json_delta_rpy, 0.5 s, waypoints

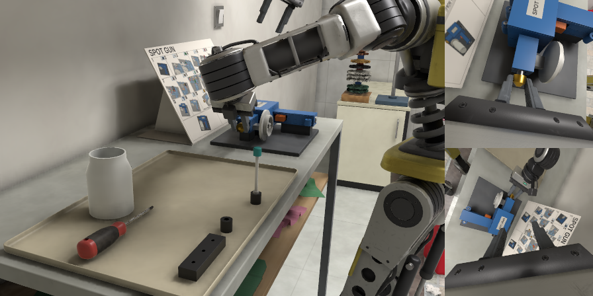R 440 20 335, 19 39 -90, 44 79 43, 54. L 438 141 64, 20 -53 -82, -94 -34 -1, 25. Base. Camera -328 1050 391, 64 -70 -31, -74 -68 1

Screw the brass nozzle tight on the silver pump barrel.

{"right": {"position": {"x": 1.3, "y": 0.9, "z": -1.0}, "rotation": {"roll": -0.2, "pitch": 0.2, "yaw": -0.3}}, "left": {"position": {"x": 0.0, "y": 0.0, "z": -2.0}, "rotation": {"roll": 10.1, "pitch": -27.1, "yaw": -2.9}, "grip": 0.00}, "base": {"forward": 0.1, "left": 0.0, "turn_left": 0.0}}
